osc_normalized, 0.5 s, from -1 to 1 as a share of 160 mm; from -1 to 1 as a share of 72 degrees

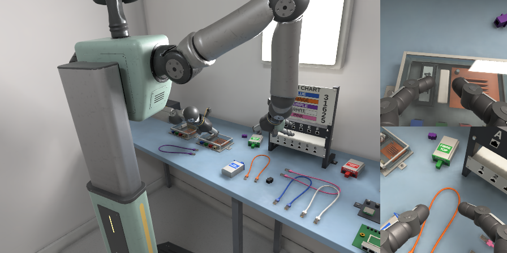R 343 -441 180, 62 35 -70, 50 -87 0, 33, tips 0 -26 145, 23 103 129, 0 25 147, -23 101 131. L 485 -118 55, 68 -12 -73, -23 -97 -5, 19, tips 0 19 145, 23 -86 141, 0 -18 147, -23 -86 141. Base. Camera -632 -690 660, 77 49 -40, 50 -86 -9

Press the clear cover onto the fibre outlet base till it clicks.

[0.000, 0.000, 0.000, 0.000, 0.000, 0.000, 0.48, 0.000, 0.000, 0.000, 0.000, 0.000, 0.000, 0.000, 0.000, 0.000, 0.000, 0.000, 0.000, -0.009, 0.007, 0.115, 0.000, 0.000, -0.007, 0.67, 0.000, 0.000, 0.000, 0.000, -0.063, -0.044, 0.000, 0.002, -0.006, 0.000, -0.049, -0.033, 0.000, 0.000, 0.000]
